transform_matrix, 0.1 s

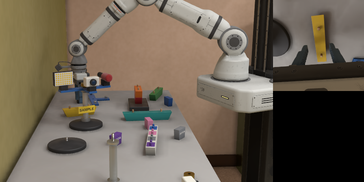R 620 -328 76, 0 0 -100, -8 -100 0, 54. Base. Camera 1187 1431 533, -42 -88 -22, -90 43 0
matrix: 0.997 -0.078 -0.001 0.620 -0.078 -0.997 -0.001 -0.328 -0.001 0.001 -1.000 0.076; gripper: 0.054
base: 0.000 0.000 0.000

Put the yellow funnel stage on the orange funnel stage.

matrix: 0.998 -0.069 -0.001 0.619 -0.069 -0.998 -0.001 -0.331 -0.001 0.001 -1.000 0.065
